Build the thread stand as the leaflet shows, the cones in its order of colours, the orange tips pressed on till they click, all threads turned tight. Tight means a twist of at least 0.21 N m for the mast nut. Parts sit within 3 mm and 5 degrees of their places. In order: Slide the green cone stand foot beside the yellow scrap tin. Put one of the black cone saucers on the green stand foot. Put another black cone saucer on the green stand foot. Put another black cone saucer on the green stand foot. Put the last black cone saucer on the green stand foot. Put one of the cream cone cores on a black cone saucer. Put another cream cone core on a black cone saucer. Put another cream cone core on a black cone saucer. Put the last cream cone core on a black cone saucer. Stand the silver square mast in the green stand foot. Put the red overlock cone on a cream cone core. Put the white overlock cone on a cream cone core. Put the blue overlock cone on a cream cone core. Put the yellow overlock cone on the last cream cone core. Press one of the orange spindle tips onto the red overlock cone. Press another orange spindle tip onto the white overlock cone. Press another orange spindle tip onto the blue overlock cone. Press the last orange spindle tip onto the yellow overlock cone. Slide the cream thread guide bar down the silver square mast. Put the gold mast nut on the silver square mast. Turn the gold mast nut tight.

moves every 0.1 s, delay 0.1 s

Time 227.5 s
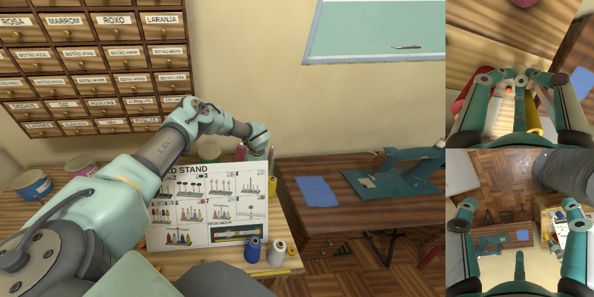C540 R614533246500600500417500556142t500418647i571541647m429541647e622505184 L536653395507598519556480580021t500519646i515491646m483490646e479561352

L492428496e480458503
L482430493
L472434489500499500500t500494498i492505496m509506496
L458444485500497500500t500493497i491505495m510506495
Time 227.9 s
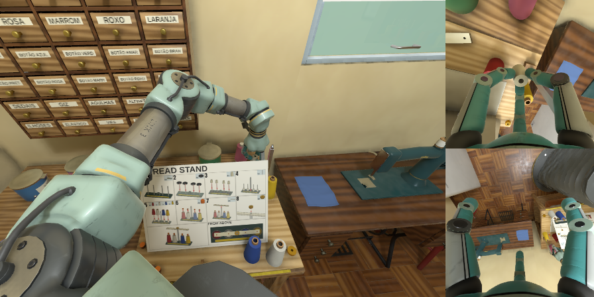C540 R614532246500600500417500556142t500418647i571541647m429541647e622505184 L533631394507598520556480580021t500519646i515491646m483490646e472546354

L447455481500495500500t500492497m511507495e443470497
L438468477499494500500i491505495e435482495
L434477476499493500500e432489492
L432483475499494500500e430498489
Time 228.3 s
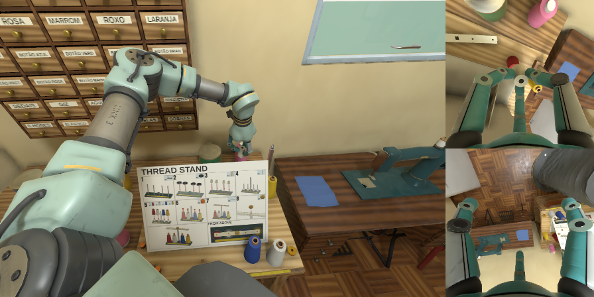C540 R614532246500600500417500556142t500418647i571541647m429541647e622505184 L516616388506598520552480583021t500519646i515492646m484491646e453534353

L431485475500494500500e430502485
L431486474500494501500e430507481
L431486474500494501500e431513477
L432486474500494501500e433516473
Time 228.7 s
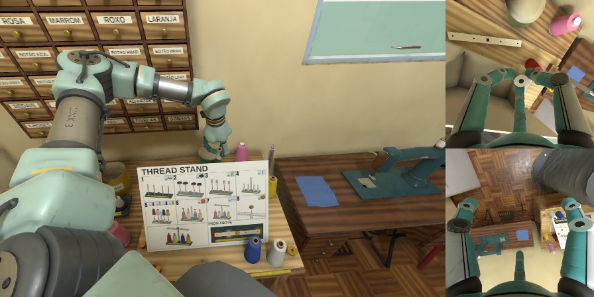C540 R614532247500600500417500556142t500418647i571541647m429541647e622505184 L494612380505598521546479586021t500519646i515492646m484491647e429534348

L432486475500494500500e433520468
L431485475499494500500e436525464
L431485476499494500500
L430486477499494501500
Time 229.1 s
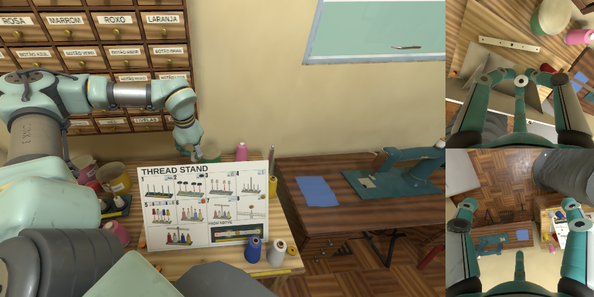C540 R614532247500600500417500556142t500418647i571541647m429541647e622505184 L472607373504598521540479589021t500519646i515492646m484491647e406540338

L431486478500494501500
L430486479500494501500
L430486480500495501500
L430486482499495501500
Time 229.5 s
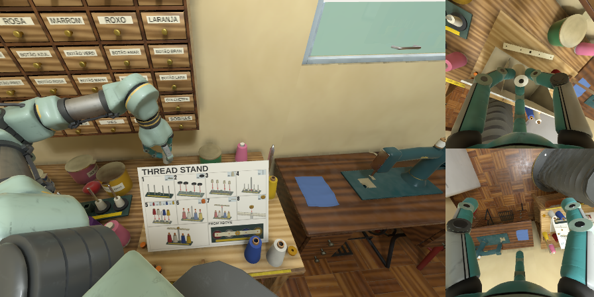C540 R614532247500600500417500556142t500418647i571541647m429541647e622505184 L449603366503598521534479592021t500519646i515492646m484491647e388553322

L429486483499494501500
L429486485499494501500
L428486486500494501500e478514453
L428485488500494501500e479501453
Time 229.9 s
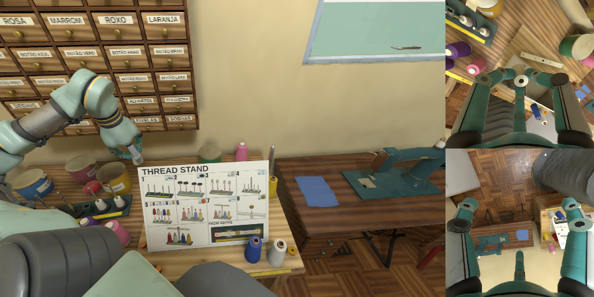C540 R615532247500600500417500556142t500418647i571541647m429541647e623505184 L427599361501598521528479594021t500519646i515492646m484491647e378566306

L427485489500494501500e480490453
L427484489500494501500e483484456
L427484489500494501500e486483459
L427484490500494501500e490487466
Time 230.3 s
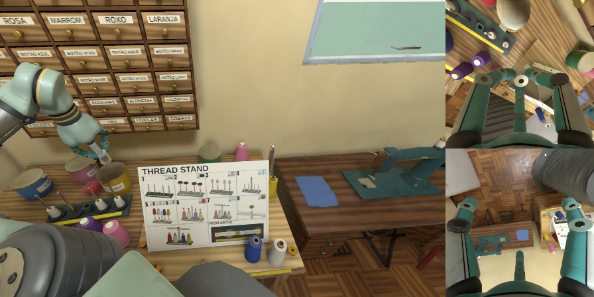C540 R615532247500600500417500556142t500418647i571541647m429541647e623505185 L403595358500598521522480595021t500519646i515492646m484491647e372565291

L428484490500494501500
L428485489500494501500
L428487489500494501500
L429495489501493501500
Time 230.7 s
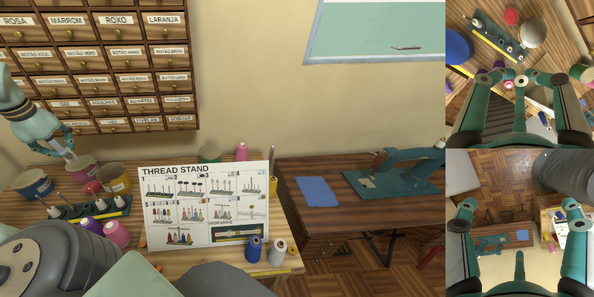C540 R615532247500600500417500556142t500418647i571541647m429541647e623505185 L380590355498598521516480597021t500519646i515492646m484491647e369561280

L431506489501493500500i492505496m510507494e498499485
L441524490e499511490
L453542492500497501500e501524490
L470557495e502531493
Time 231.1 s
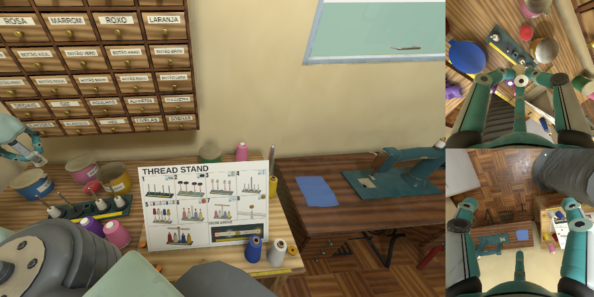C540 R615532247500600500417500556142t500418647i571541647m429541647e623505185 L358594352498598521509479597021t500519646i515492646m484491646e368559275

L484565497500499501500e504537493
L494565498e506539493
L499559498
L500548498
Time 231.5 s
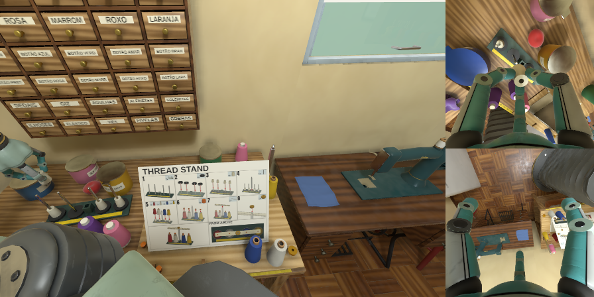C540 R615532247500600500417500556142t500418647i571541647m429541647e623505185 L352615351497598520508480598021t500519646i515492646m484491646e369570272

L501535498
L501521498
hold
hold
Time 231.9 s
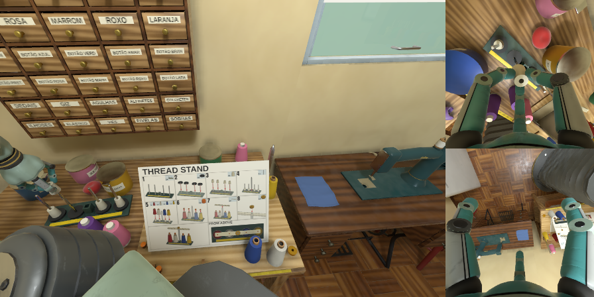C540 R615532247500600500417500556142t500418647i571541647m429541647e623505185 L352627351496598520508480598021t500519646i515492646m484491646e371578271

L500499499
hold
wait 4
L502498498
Lt499492496i493505496
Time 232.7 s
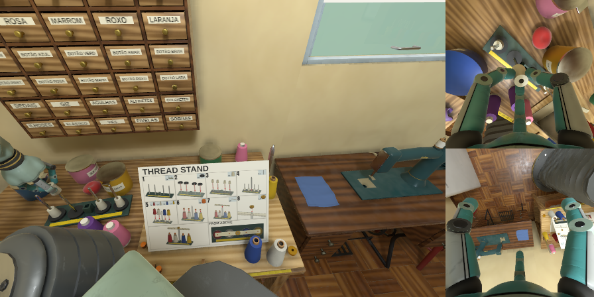C540 R615532247500600500417500556142t500418647i571541647m429541647e623505185 L352627351496598521508480598021t500519646i515492646m484491646e371578271

hold
hold
L500498499
hold
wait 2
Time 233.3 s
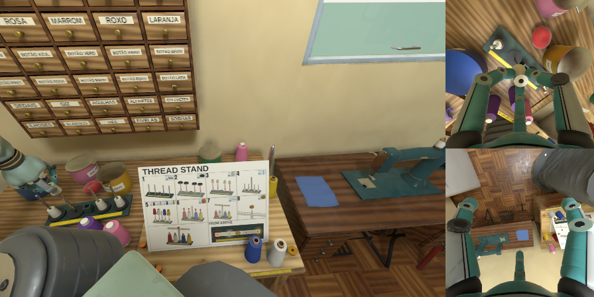C540 R615532247500600500417500556142t500418647i571541647m429541647e623505185 L352627351496598521508480598021t500519646i515492646m484491646e371578271

L500499500498500499500
L500501501
L500503501
L500505499499500499500
L501506499
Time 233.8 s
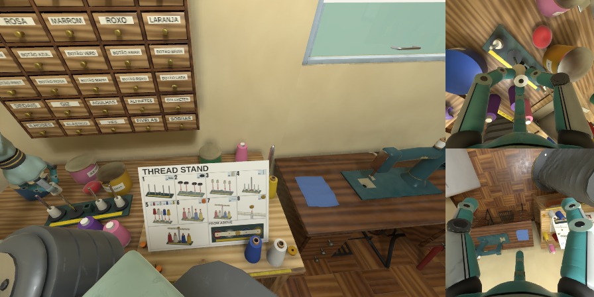C540 R615532247500600500417500556142t500418647i571541647m429541647e623505185 L352628352497598519508481598021t500519646i515492646m484491646e371578273

L501505498
hold
hold
L500499499
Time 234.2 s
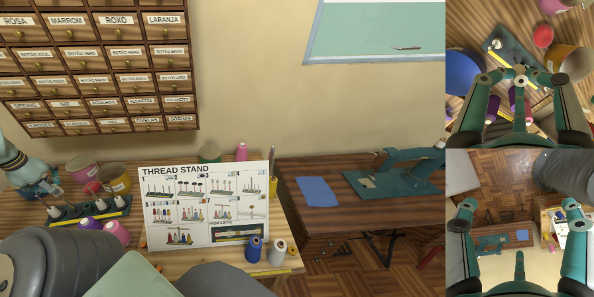C540 R615532247500600500417500556142t500418647i571541647m429541647e623505185 L353630352498598518508482598021t500519646i515492646m484491646e371579273

hold
Lt499492497i493504497m510508495
L500499499
L500506498e502508500
L500517498e504514500
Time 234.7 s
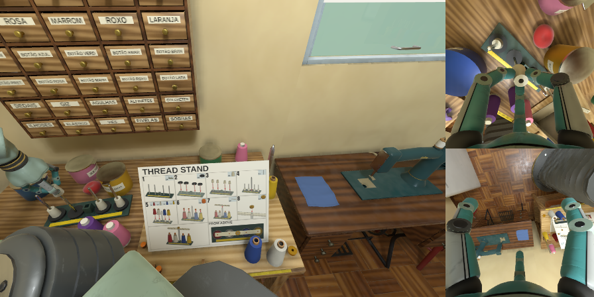C540 R615532247500600500417500556142t500418647i571541647m429541647e623505185 L352630352498598518508482598021t500519646i515492646m484491646e371579273

L500530498
L500539499e505516500
L500544499e506516501
L500546499e507519502
